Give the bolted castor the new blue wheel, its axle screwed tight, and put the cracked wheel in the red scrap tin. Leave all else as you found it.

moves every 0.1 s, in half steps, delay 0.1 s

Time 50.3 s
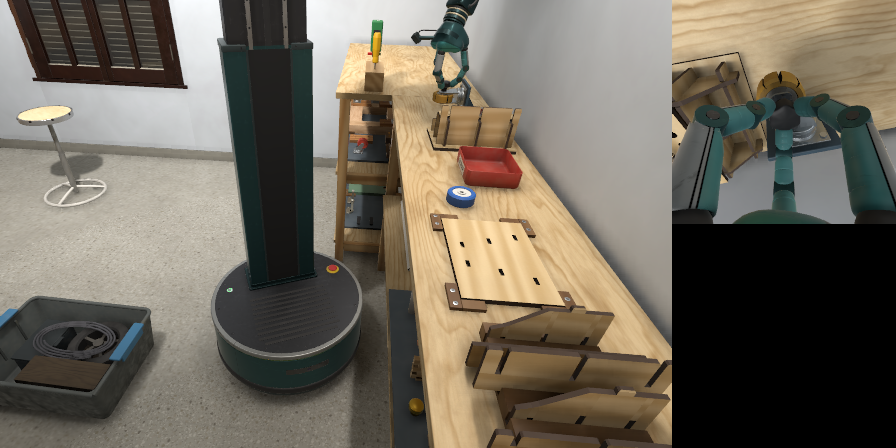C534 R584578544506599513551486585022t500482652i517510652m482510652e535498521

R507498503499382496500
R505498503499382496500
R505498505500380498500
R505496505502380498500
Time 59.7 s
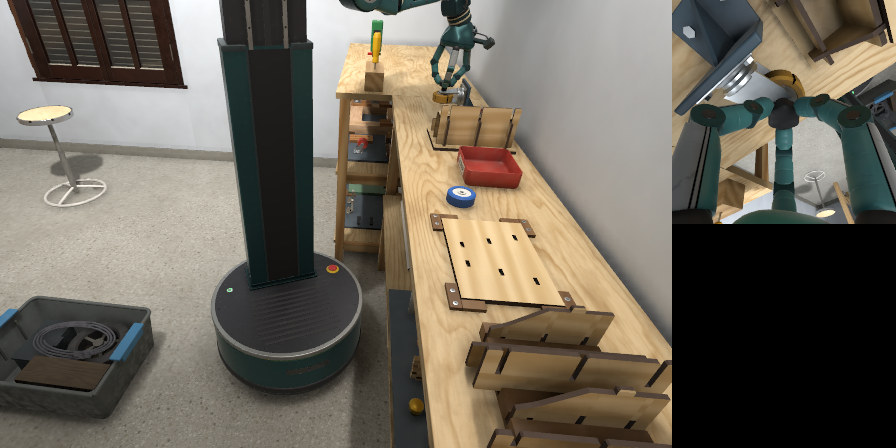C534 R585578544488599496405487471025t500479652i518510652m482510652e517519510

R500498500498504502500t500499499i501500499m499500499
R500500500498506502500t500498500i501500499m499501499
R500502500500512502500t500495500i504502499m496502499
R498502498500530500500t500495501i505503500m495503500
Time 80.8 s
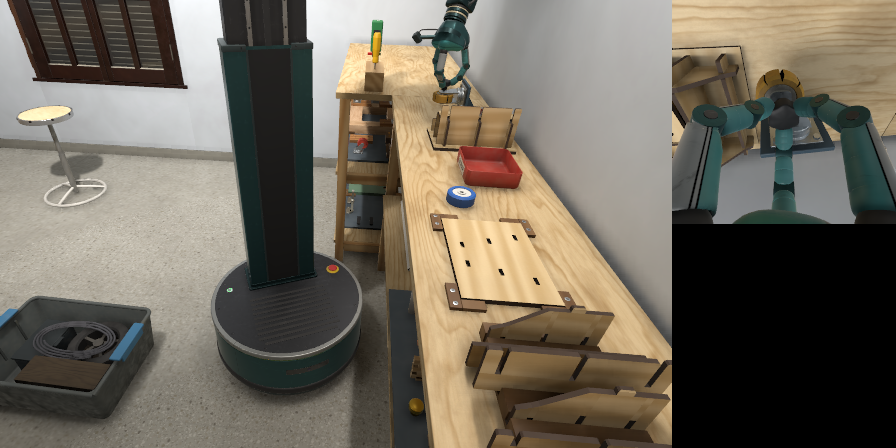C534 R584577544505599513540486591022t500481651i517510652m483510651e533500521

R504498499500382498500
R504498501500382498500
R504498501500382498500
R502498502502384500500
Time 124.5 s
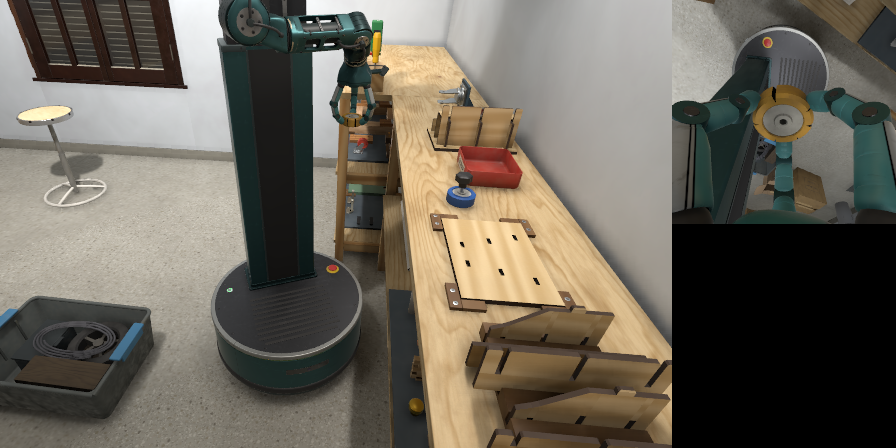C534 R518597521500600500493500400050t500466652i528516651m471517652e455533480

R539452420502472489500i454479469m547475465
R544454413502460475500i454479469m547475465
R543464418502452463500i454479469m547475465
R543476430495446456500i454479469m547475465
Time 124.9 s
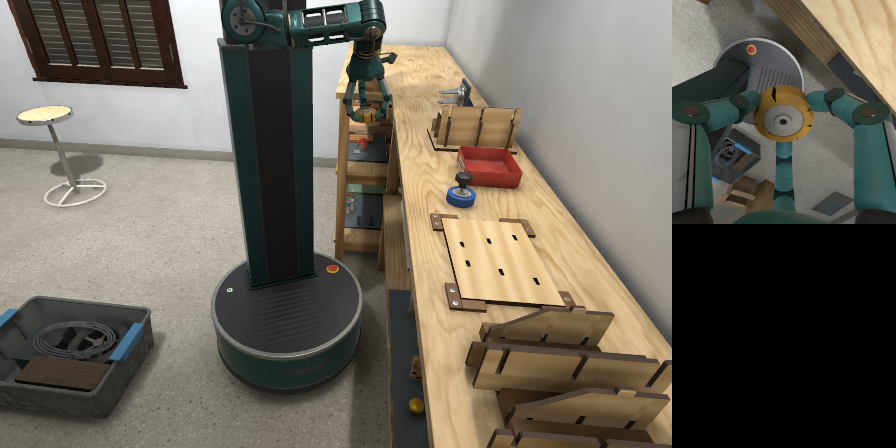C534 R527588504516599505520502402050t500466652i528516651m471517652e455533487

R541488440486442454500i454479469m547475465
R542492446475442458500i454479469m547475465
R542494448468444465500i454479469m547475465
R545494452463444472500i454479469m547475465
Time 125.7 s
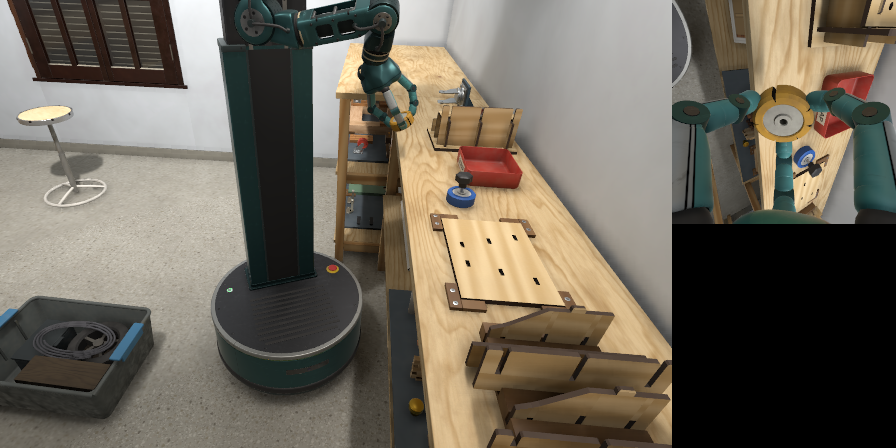C534 R546585483553585498576452457050t500466652i528516651m471517652e465535488

R542498471458446501500i454480469m547475465
R542500475458444505500i454480469m547475465
R542500475460444505500i454480469m547475465
R541500477463444506500t500536482i454480469m547475465
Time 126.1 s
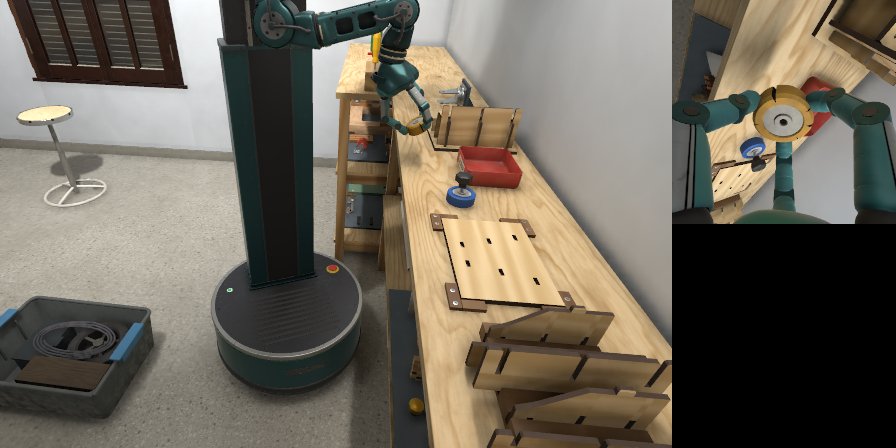C534 R555585477553585494585448506050t500466652i528516651m471517652e474535486

R541500479463444510500i454480469m547475465
R543500479464442512500i454480469m547475465
R543500479464442516500i454480469m547475465
R545500478467440522500i454480469m547475465
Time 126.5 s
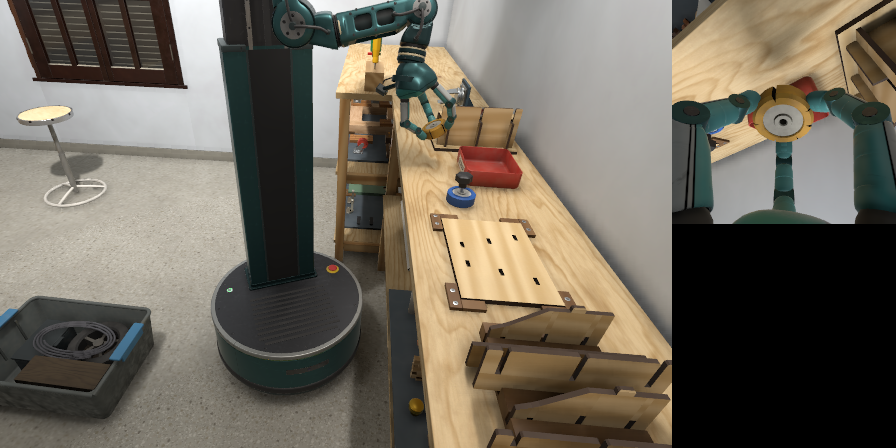C534 R564586472547588493576463553050t500466652i528516651m471517652e484534486

R547500480472440527500i454480469m547475464
R547500480477438532500i454480469m547475464
R552500481482436536500i454480469m547475465
R556500482486436539500i454480469m547476466
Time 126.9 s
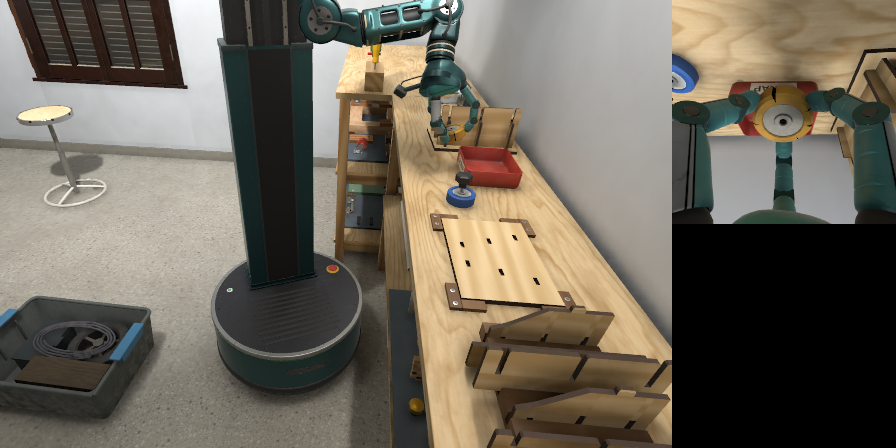C534 R573586468529596496549489586050t500466652i528516651m471517652e499531486

R558502482490434538500i454480469m547476466
R562502483496432535500i454480469m547475465
R566502483499430531500i454480469m547475465
R570500482499426518500i454480469m547475466
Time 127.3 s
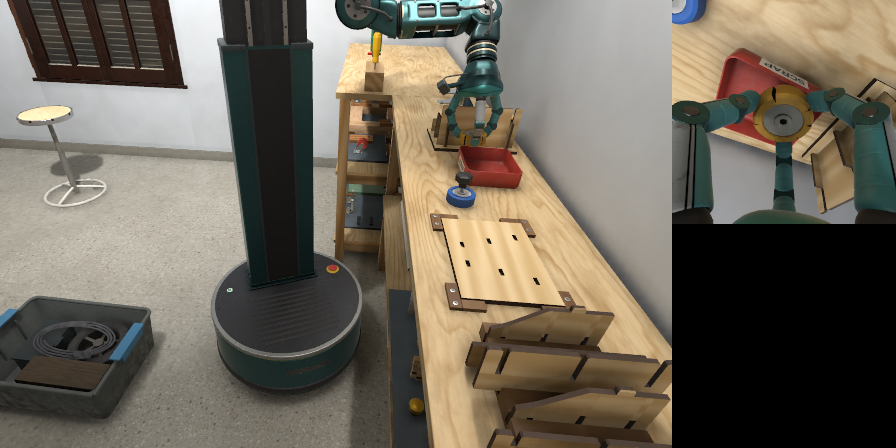C534 R584587465507600500510500599050t500466652i528516651m471517652e514525485

R564502485499428508500i454480469m547476466
R551502489500442502500i454480469m547475466
R533500492500462498500i454480469m547475465
R516500497499482496500i454480469m547475465
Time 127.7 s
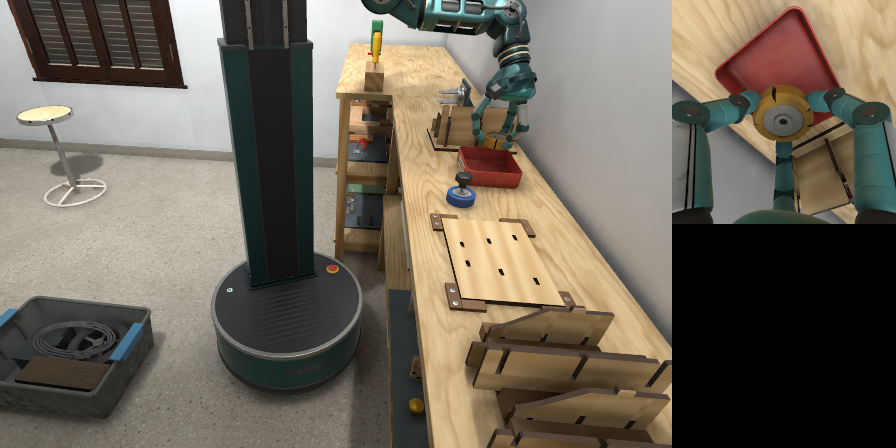C534 R596587461499600500465499594050t500466652i528516651m471517652e526517483

R504500499i454480469m547476466
Ri454480469m547476466
Ri454480469m547475465
R498506500i454480469m547475465
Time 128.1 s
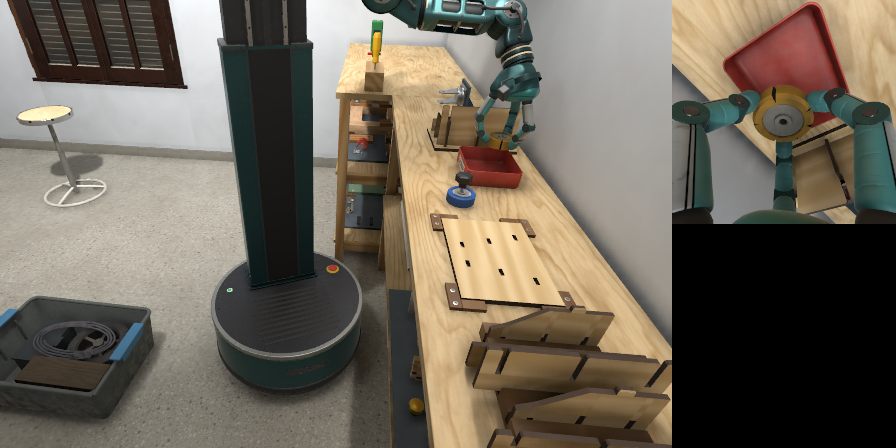C534 R598587461500600500460500592050t500466652i528516651m471517652e526517482

R496522501i454480469m547476466
R494540501i454480469m547476466
R498556500i454480469m547475465
R500560500i454480469m547475465
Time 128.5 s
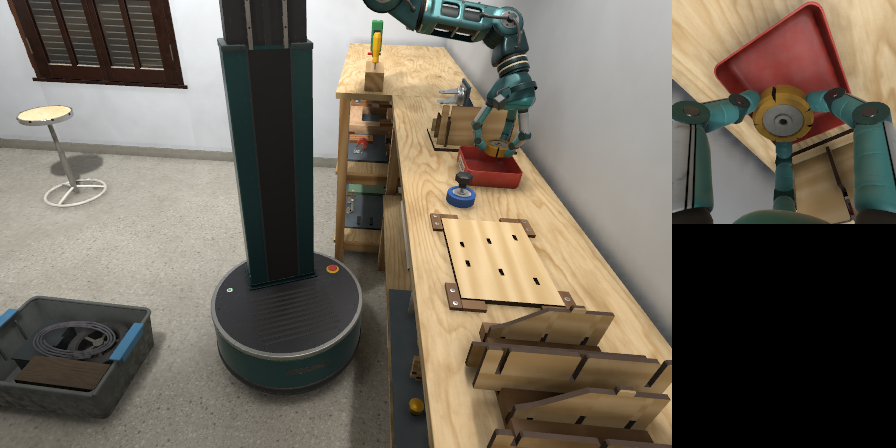C534 R597595461500600500460500592050t500466652i528516651m471517652e528515482

R500548500i454480469m547476465
R500536500i454480469m547476466
R500524500i454480469m547476466
R496516503500498500500i454480469m547475465e542454497
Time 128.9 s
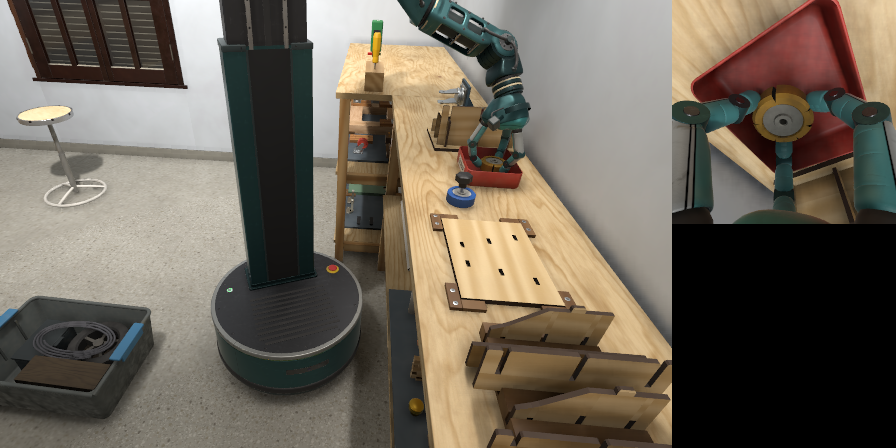C534 R597604461500600500460500592050t500466652i528516651m471517652e535508482

Ri454480469m547475465e528468497
Ri454480469m547476465
Ri454480469m547476466
Ri454480469m547476466
Ri454480469m547476465
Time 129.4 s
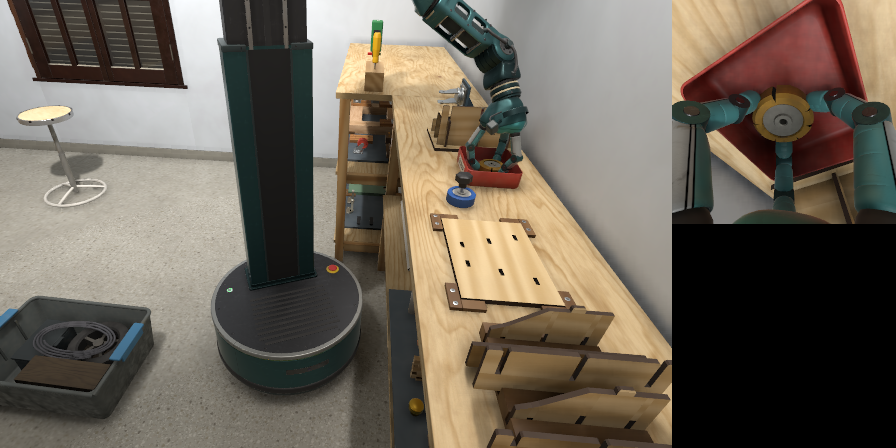C534 R596604462500600500460500592050t500466652i528516651m471517652e539504481

Rt500532485i459479474m544477471
Rt500516495i478491492m523488491
R500500500500502500500t500499500i500500501m500500501
Ri501500500m499500500
Rt500499500i501500500m499500500
R500500500t500499499i501500499m499500499e494510499
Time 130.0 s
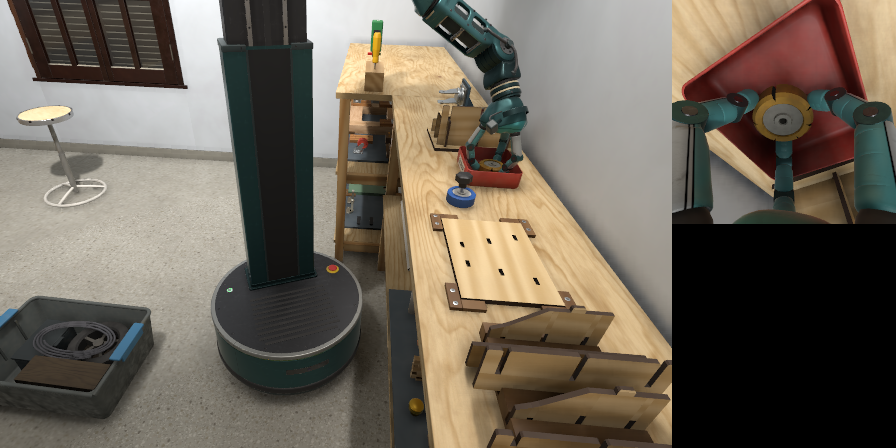C534 R596604462500600500460500592054t500464652i530517652m469518653e539504481

R500498500t500497499i502501499m498501499e480526501
R500492500t500495500i506503500m496502500e470534501
R498488500t500496501
R498474500t500498501
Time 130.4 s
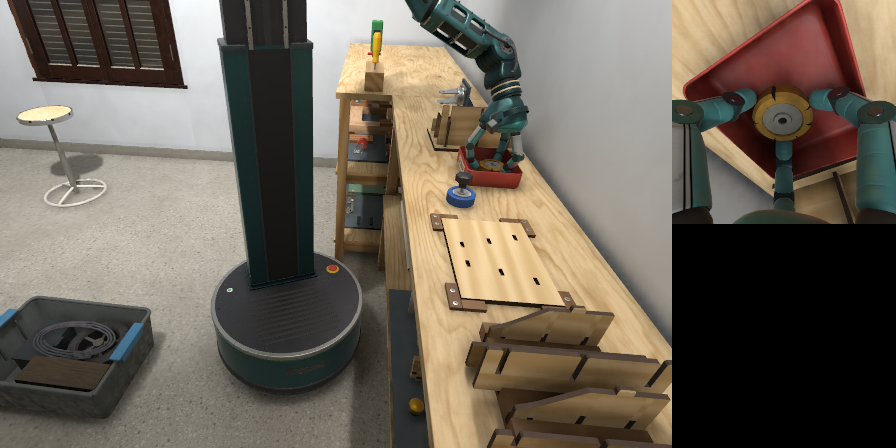C534 R597603462500600500461500592062t500460652i533519652m466520652e534510482

R498460500
R500444498
R498432498
R489432486
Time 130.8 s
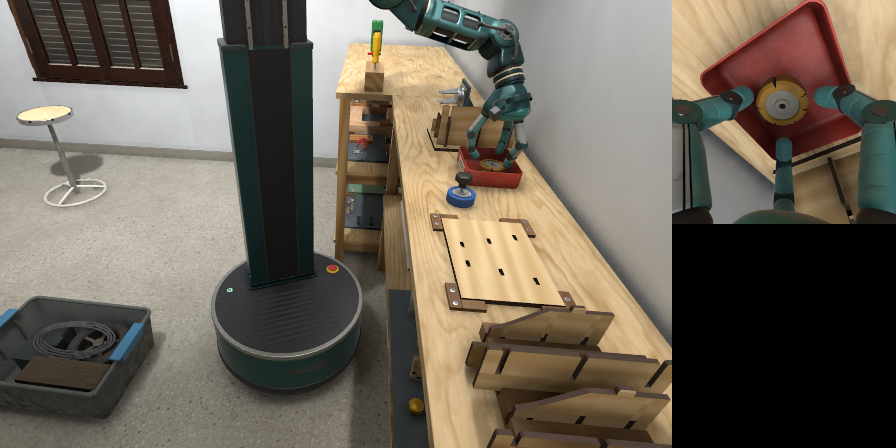C534 R596596462500600500460500592066t500459652i536521652m465520652e527516482

R477438471500502502500
R459458448500506502500
R443480428500508500500
R431496414500510500500
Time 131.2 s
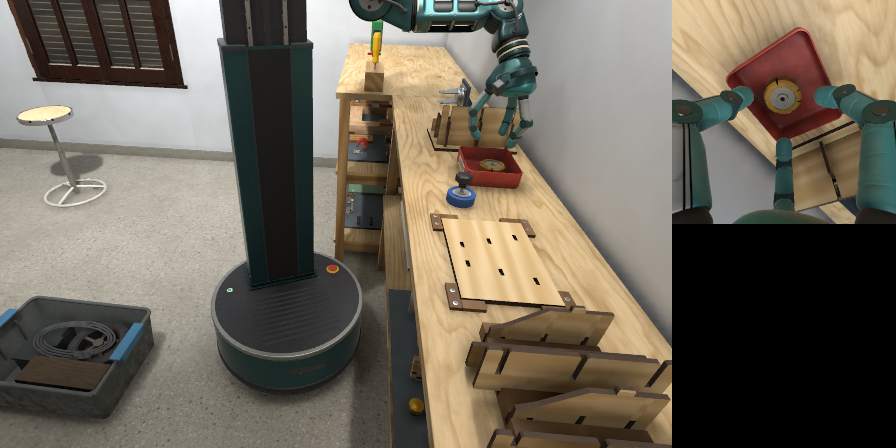C534 R592583456500600500462500593066t500459652i536521652m465520652e520521480

R428498411500510500500
R431500416500508502500
R436500422500508502500
R451504439500506500500
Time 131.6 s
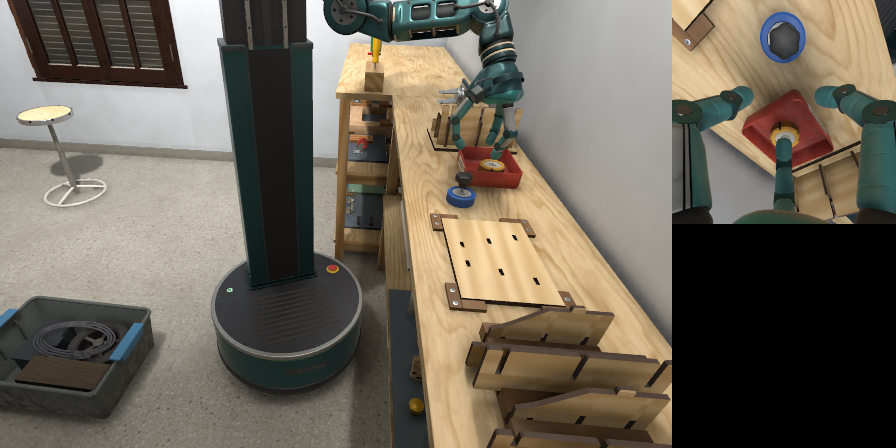C534 R576583436500600501469499595066t500459652i536521652m465520652e507527474

R469508463498504500500
R487508484
R495504495
hold
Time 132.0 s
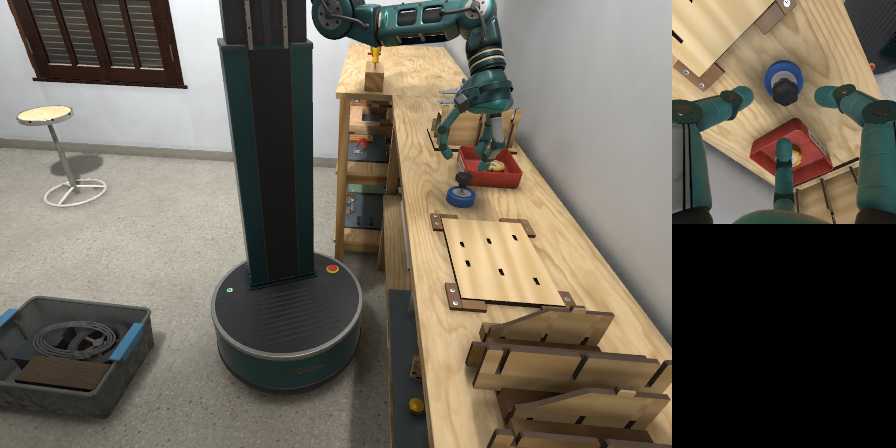C534 R570584429500600500471500596066t500459652i536521652m465520652e504528472

R500500500
Rt500501500i499500500m501500500
R500508500t500505500i496498500m504498500
R498520500
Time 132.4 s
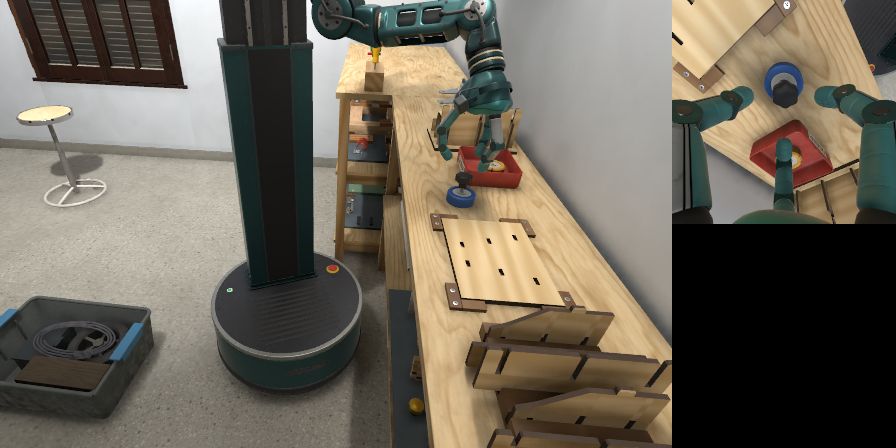C534 R570584429500600500471500596063t500460652i535520652m466520652e504528472

R498528500t500505500i496498500m504498500
R496528501t500505500i496498500m504498500
R498524500t500505500i496498500m504498500
R498522500t500505500i496498500m504498500
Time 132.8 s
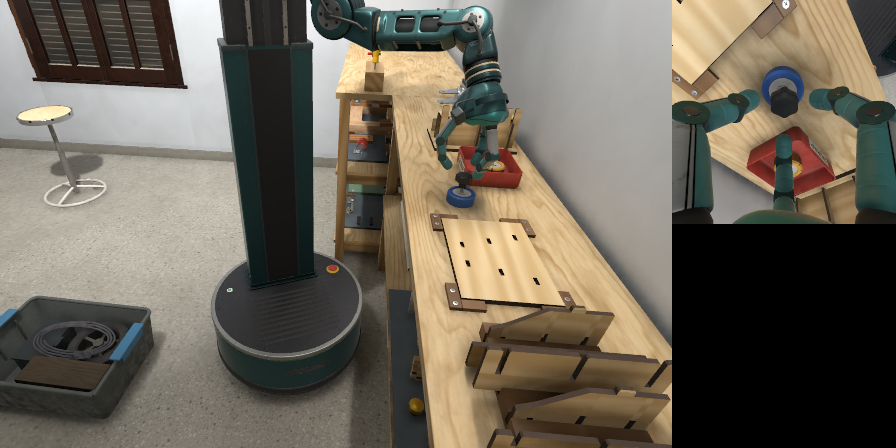C534 R569589429500600500471500596053t500466652i531518652m470517652e504528473

R500518498t500505500i496498500m504498500
R500516498t500505500i496498500m504498500
R500514500t500505500i496498500m504498500
R500510500t500505500i496498500m504498500
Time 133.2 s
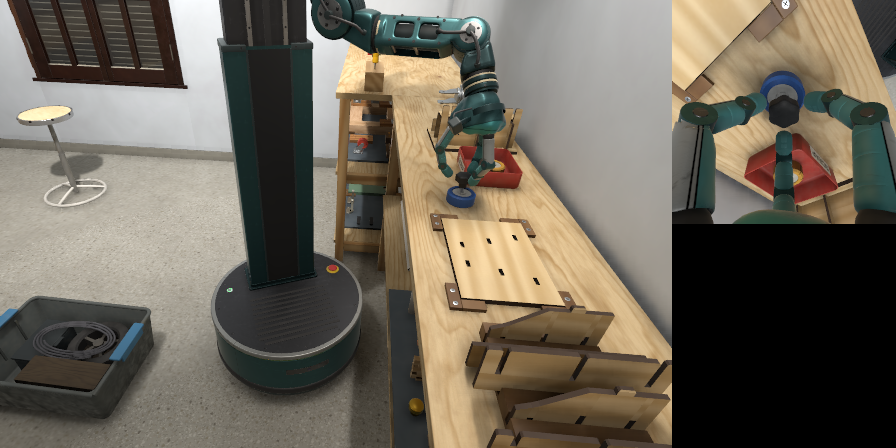C534 R569593429500600500471500596041t500473652i526515652m474515652e504528472

Rt500505500i496498500m504498500
R500502500500502500500t500505500i496498500m504498500
Rt500505500i496498500m504498500
Rt500505500i496498500m504498500
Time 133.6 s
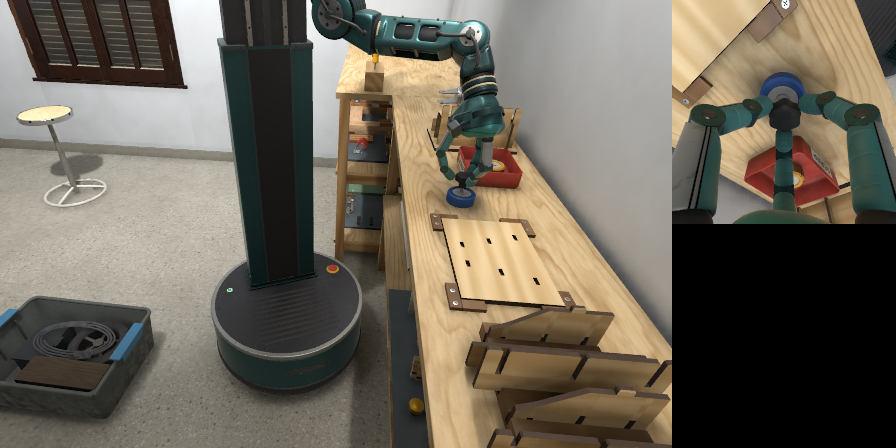C534 R569594429500600500472500596030t500479652i521512652m479512652e505528472

Rt500503500i496498500m504498500
Rt500503499i498499499m503498499
Rt500517491i480488488m521488487
R498500500500498500500t500530481i465480473m536479472
R500488500t500536474i459476463m542476462
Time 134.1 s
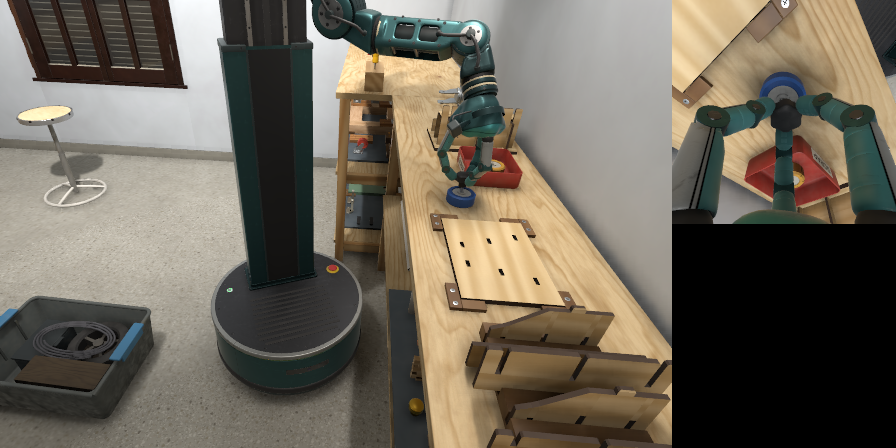C534 R569594429500600500472500596024t500482652i518511651m481511652e504528472

R500470500t500535475i460477464
R500456500t500531479i463479470m538478468
R500448502t500526484i469482478m533481476
R508444511500498500500t500525486i470483480m531482478
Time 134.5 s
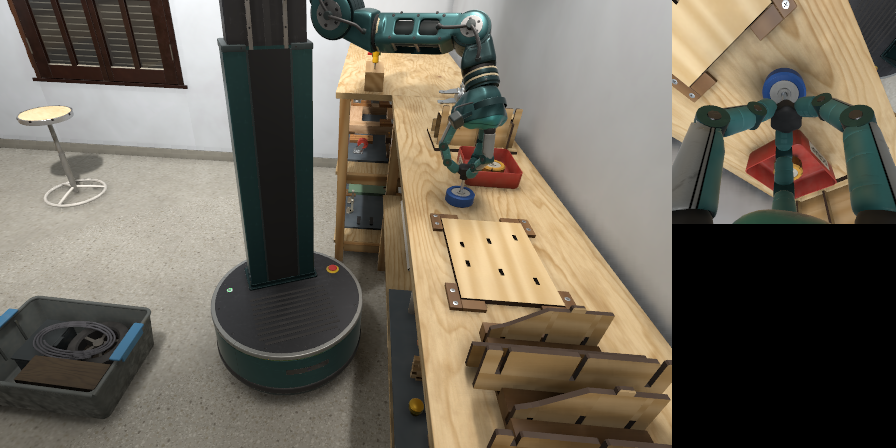C534 R569588429500600500471500596022t500483651i518510651m482511651e504528473

R520444523500494500500i470483479
R537450540500486502500t500526484i469482478m533481476
R552458558500482502500t500525485i470483479m531482477
R561466571500478502500
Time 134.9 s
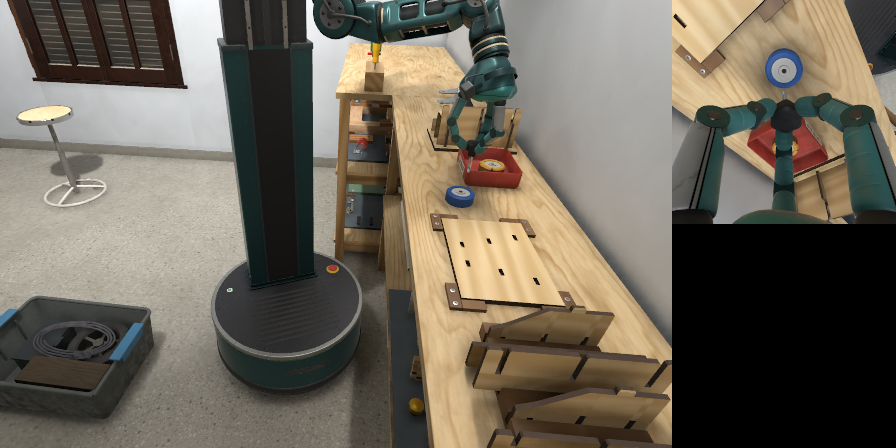C534 R573578434500600500467500594023t500483652i518510651m482511652e506527474

R563466574501478504500
R563466574501478504500
R563464574500478502500
R556470568500480500500
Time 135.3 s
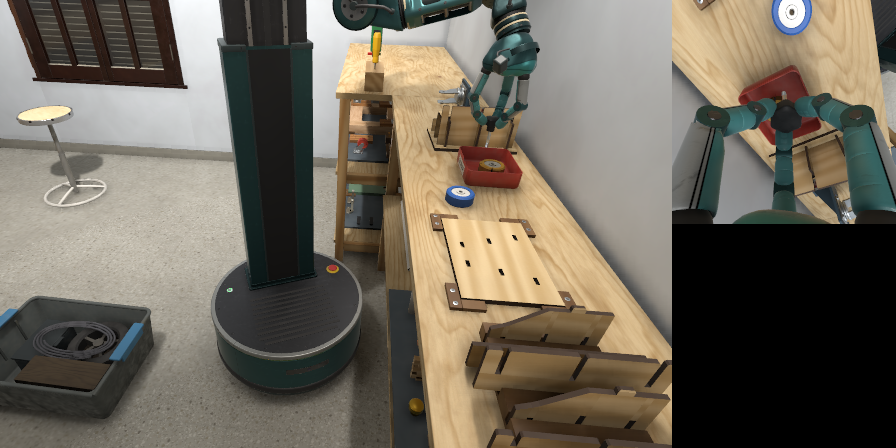C534 R586571449497600499452499588023t500483652i518510651m482511651e515523478

R546476557500482500500
R531490537500488500500
R518506521500494500500
R508514509
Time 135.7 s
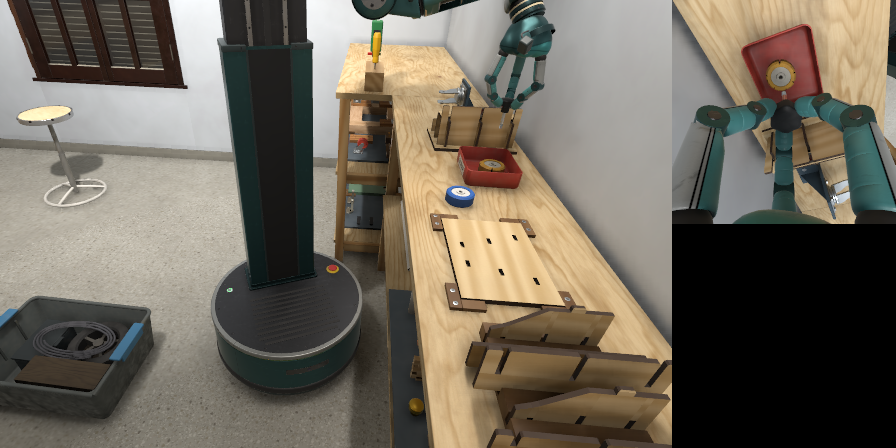C534 R596566461497600498441499581023t500483652i518510651m482511651e523519482

hold
R500500498
hold
hold
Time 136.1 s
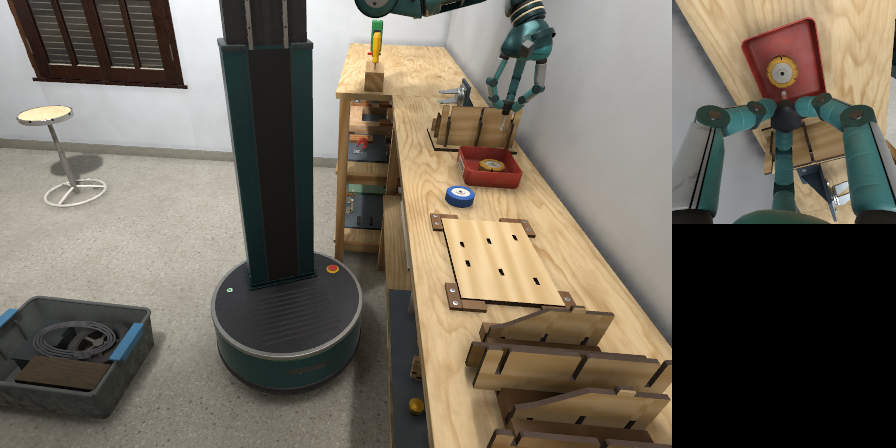C534 R597568462497600498441499581023t500483652i518510651m482511651e523519482

R500516498
R502538498502500502500
R501556496
R501562496t500526484i469482478m532481476
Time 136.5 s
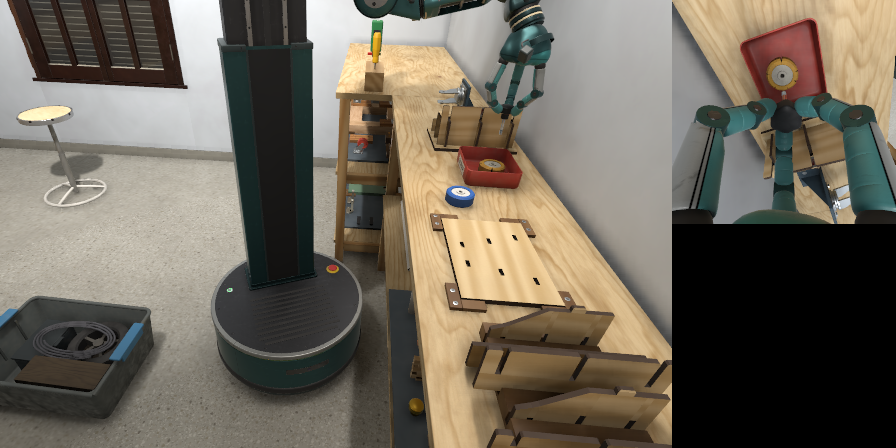C534 R597571461496600499441499581023t500483652i518510651m482511651e523519482

R500562498t500529481i465480474m536479472
R500554500t500533478i462478469m539477467
R500540500t500534476i460477466m541476463
R500528500
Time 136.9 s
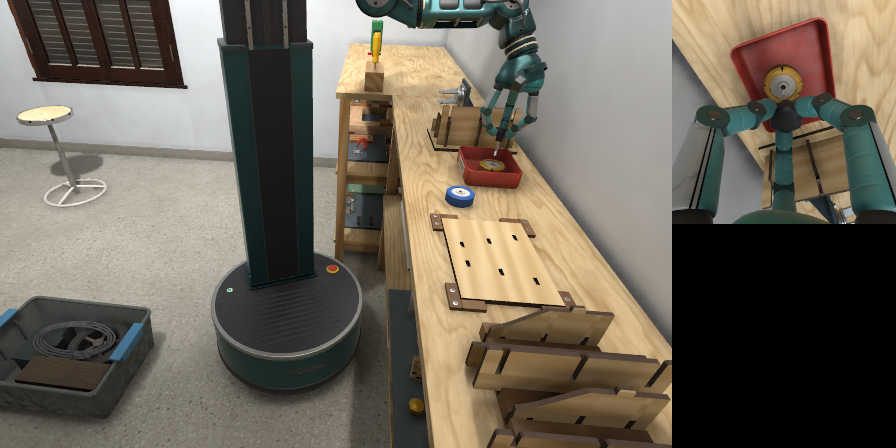C534 R597585461496600500441498581022t500483651i518510651m482510651e524518481

R500520500t500531479i463479471m538478468
R500516500t500526484i469482478m533481476
R498510500t500525486i470483480m531482478
R500504500t500525485
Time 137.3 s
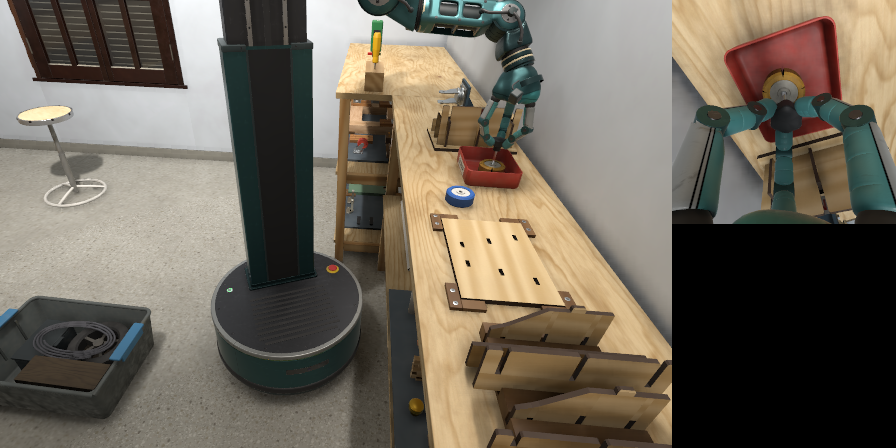C534 R597589461496600500441498581023t500483651i518510651m482511651e525518481

hold
hold
R500508500
R500516500
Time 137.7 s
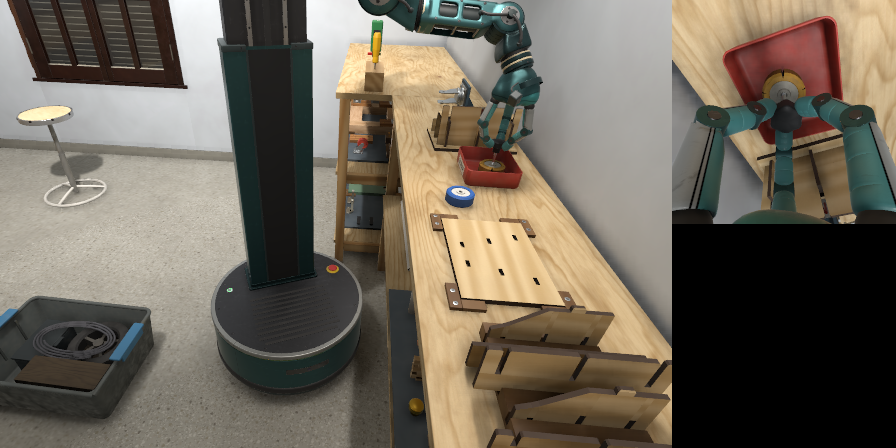C534 R597590461496600499441498581023t500483651i518510651m482511652e525518481

R500518500
R500516500
R498512500
hold
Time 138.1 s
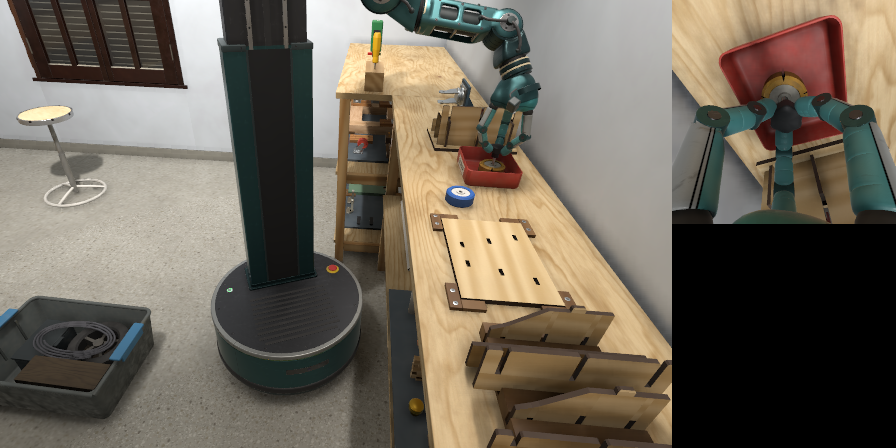C534 R597593461496600499441498581023t500483651i518510651m482511652e526517481

R500500500
hold
Rt500519489i476487486m525485484
Rt500507497i491495496m509495496
Rt500499500i500500501m499500500
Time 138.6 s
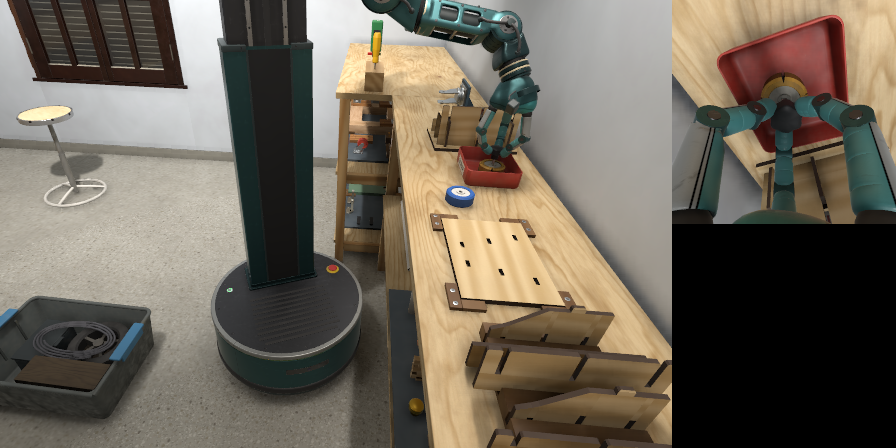C534 R597594461496600499441498581024t500482652i518511651m481511652e526517481

Rt500499500i501500500
R500496500t500499500i501501500m499501500
R500482500t500499499i501501499m499501499
R498464498t500493500i505503500m496503500
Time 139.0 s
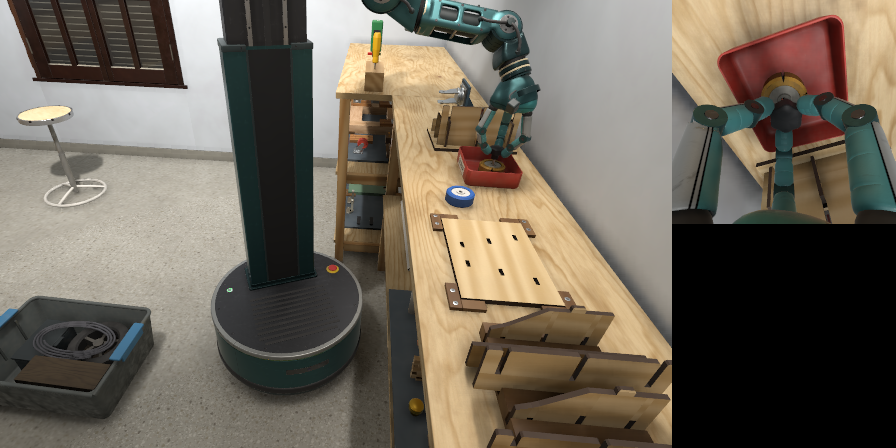C534 R597593461496600499441498581028t500480652i520512652m479512652e526517481

R495454495502502500500t500486500i511506500m490506500
R490452490502506500500t500483501i514508501m486508501
R477468473500514500500t500482500i516509500m485509500
R464486457500524500500t500486500i512507500m488507500
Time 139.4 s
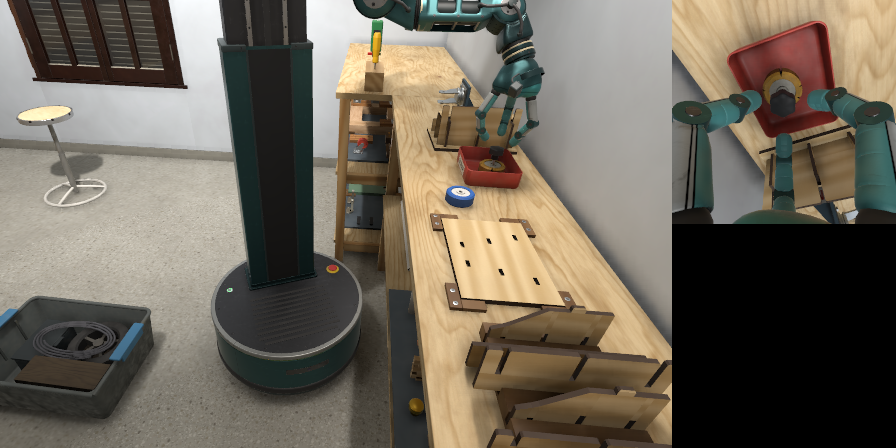C534 R596584459497600500444498583057t500464652i532518652m468518652e523519481

R452502443500530500500i507504500m493504500
R447506436500534498500
R442510435500536498500
R442508435500536498500
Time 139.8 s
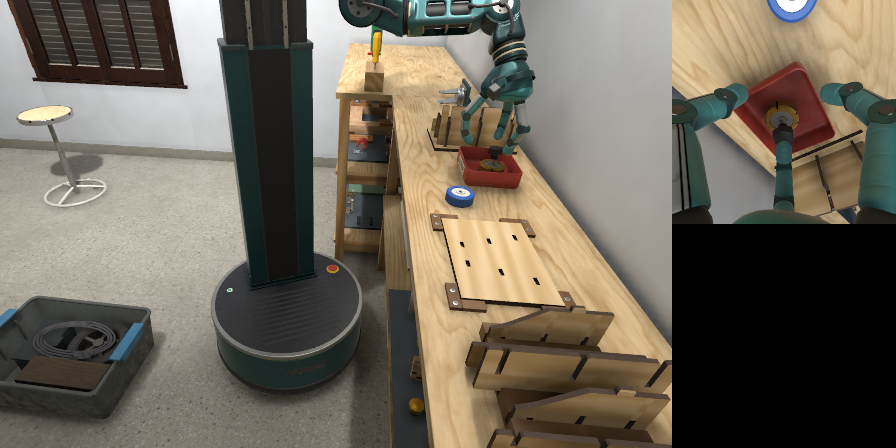C534 R586584447498600501463499593078t500453652i541524652m459524652e517523478

R444508434498536500500
R447512436498534500500
R452522445498530498500
R462534456500524498500
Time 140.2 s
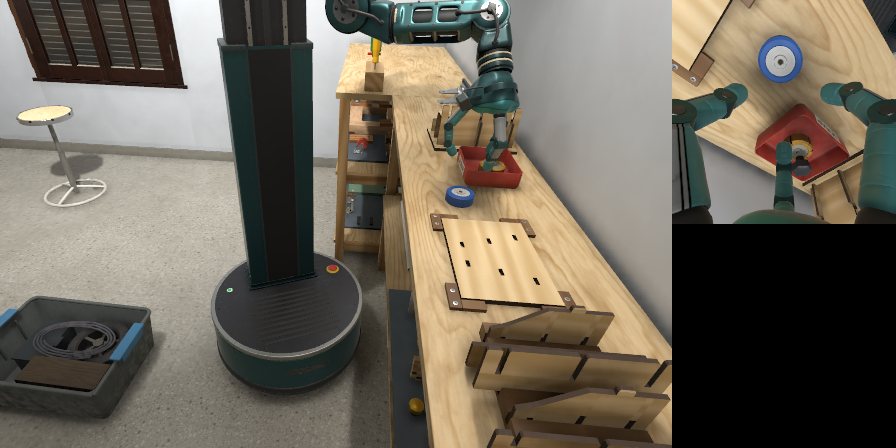C534 R573587433500600500490499600078t500453652i541524652m459524652e510526473

R477540473500514500500
R490538488498506500500
R497524496498502500500
hold
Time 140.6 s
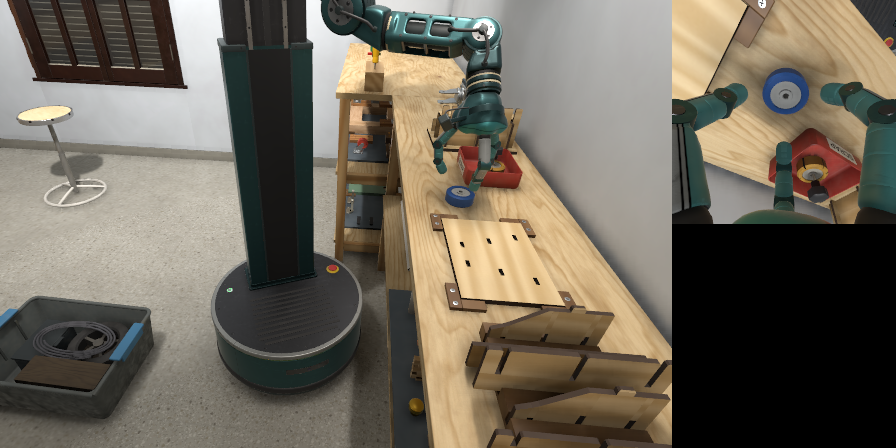C534 R570594429500600500497500600078t500453652i541524652m459524652e509526471

hold
hold
R496522503t500505500i496498500m504498500
R496542503
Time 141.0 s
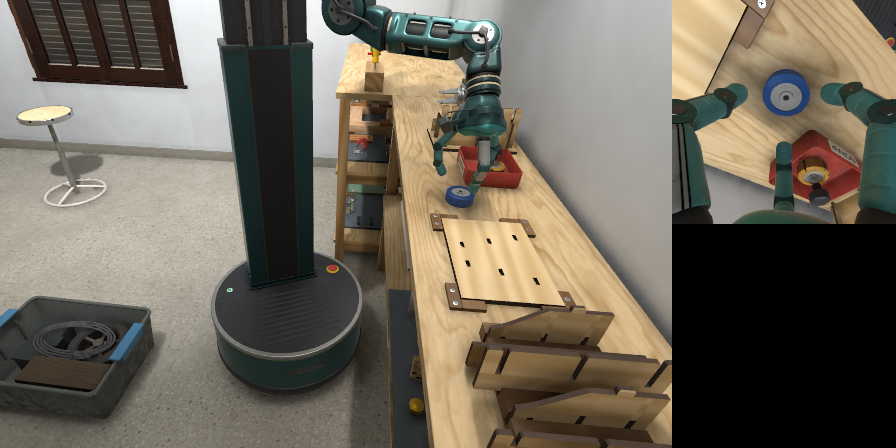C534 R570596429500600500497500600076t500454652i540523652m460523652e509525471

R496546503t500505500i496498500m504498500
R500538500t500505500i496498500m504498500
R500530500t500505500i496498500m504498500
R500522500t500505500i496498500m504497500
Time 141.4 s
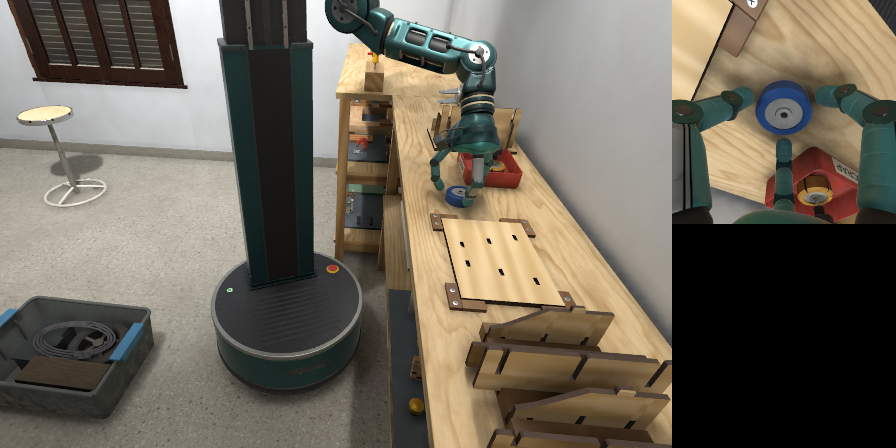C534 R569604429500600500497500600064t500461652i535520652m465520653e511524471

Rt500505500i496498500m504497500
R500504500500502500500t500505500i496498500m504497500
Rt500505500i496498500m504497500
R500500500500500500500t500499500i496498500m501500500
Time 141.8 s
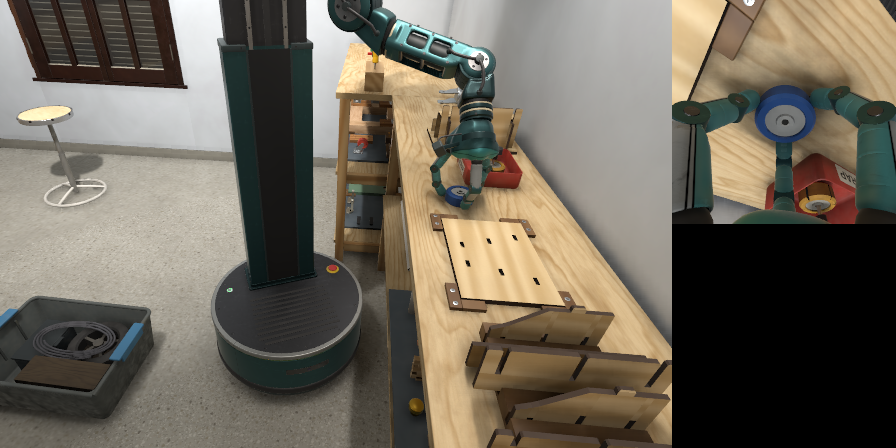C534 R569606429500600500498500600055t500466652i532518652m468518653e512524470

Rt500507498i490494497m510494497
R500496500t500523491i472484487m528484487
R500476500t500536482i459476473m542476472
R500452500t500538479i456474468m545474467
R498428500m544474468
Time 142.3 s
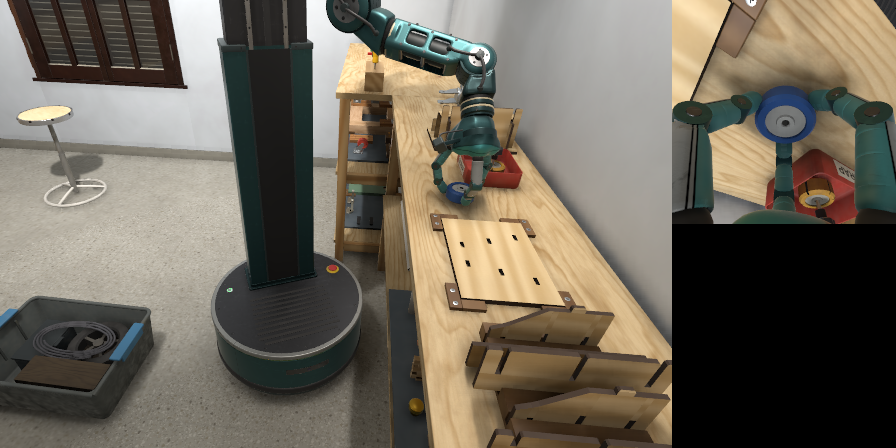C534 R569601429500600500498500600050t500469651i530517652m470517652e510525471

R498412502i456475469
R499404504500498500500t500536481
R502406510
R499412529500494500500
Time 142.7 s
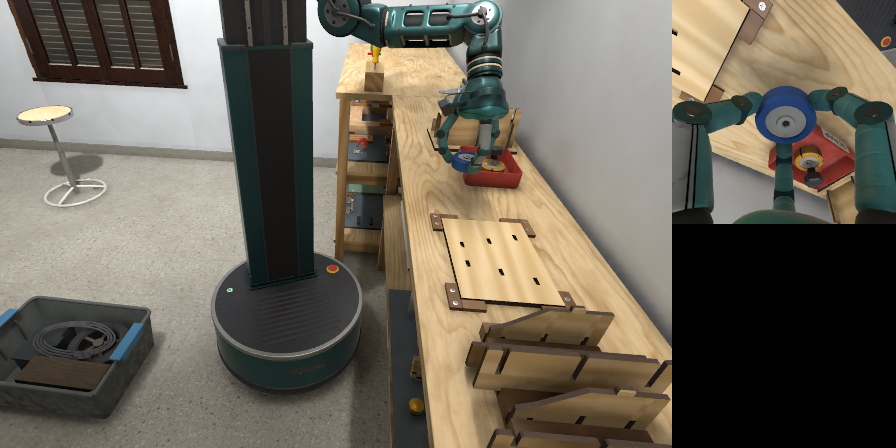C534 R569582430501600500497500600050t500469651i530517652m470517652e507527473

R499422553500490498500
R498446582498486498500
R497468602498484498500
R497486614497482496500
